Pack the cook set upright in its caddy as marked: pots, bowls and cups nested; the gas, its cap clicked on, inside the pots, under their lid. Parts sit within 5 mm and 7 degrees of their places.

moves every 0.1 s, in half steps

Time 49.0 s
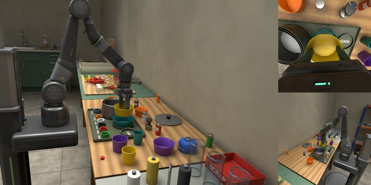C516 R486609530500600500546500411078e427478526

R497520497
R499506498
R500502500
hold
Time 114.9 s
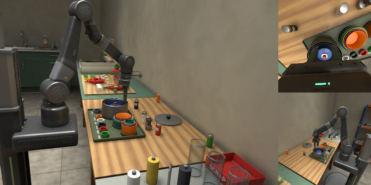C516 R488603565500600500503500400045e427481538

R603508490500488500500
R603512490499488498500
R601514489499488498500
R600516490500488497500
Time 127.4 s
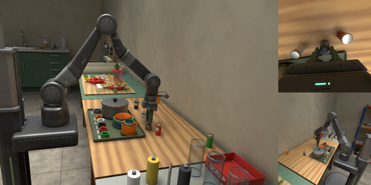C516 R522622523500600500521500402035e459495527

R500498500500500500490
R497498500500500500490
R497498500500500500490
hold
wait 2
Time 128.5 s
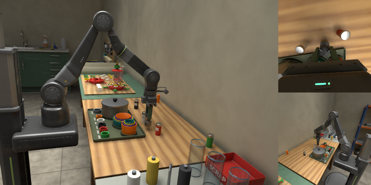C516 R520614524500600500521500402035e453491526

R430432542
R423440546500502500500
R420448548500502500500
R416454549500504500500
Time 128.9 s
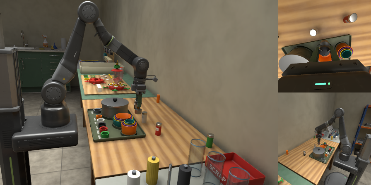C516 R504601534501600500520500402035e434481527

R414458551
R413462552501502502500
R413466552501502502500
R413470552
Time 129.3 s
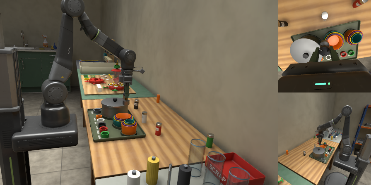C516 R488593544501600500518500402035e416476525

R411474553501502502500
R410478554501504502500
R410484554
R410490554500502500500
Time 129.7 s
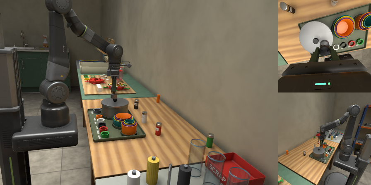C516 R466588557500600500515500401035e402473520

R410498554500502500500
R411508556501504502500
R417528554
R426550546501502502500
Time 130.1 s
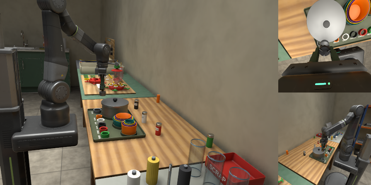C516 R447590569501600499513499401035e397473517

R451574532
R475588517
R492580507
R498560501
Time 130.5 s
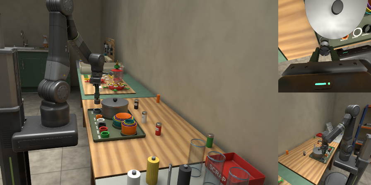C516 R440607573500600500513500401035e403475531

R500536497
R502518499
hold
hold
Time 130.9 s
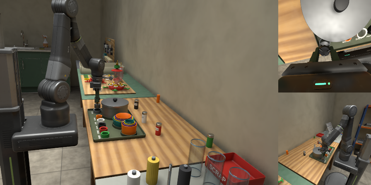C516 R440612573500600500513500401035e405476537

hold
R499500498
R499502498
R499512498
R500526497
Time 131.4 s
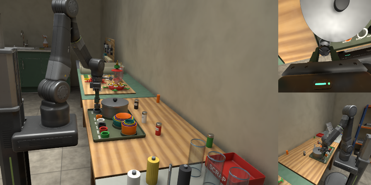C516 R440613573500600500513500401035e406476538

R500532497
R500530500
R500522500
R499514498500500500513
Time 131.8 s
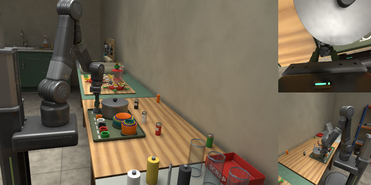C516 R440620573500600500513500401035e409479545

hold
hold
hold
R502500499
hold
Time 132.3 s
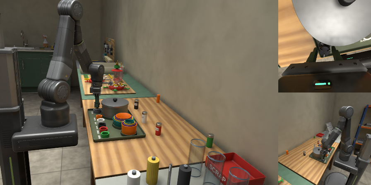C516 R440621573500600500513500401048e410479546

hold
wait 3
R502500496
hold
hold
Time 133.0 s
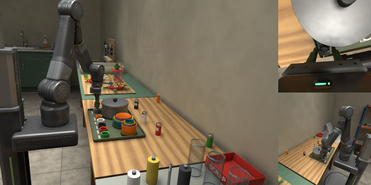C516 R440621573500600500513500401048e410479546

hold
R500476500
R503450500
R515432508
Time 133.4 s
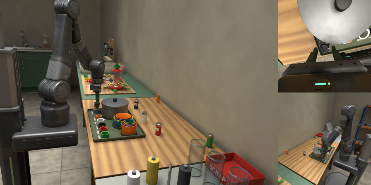C516 R441614573500600500513500401048e407477540

R530428519502496499493
R556436537500492497500
R576450551500492497500
R588466559500490497500
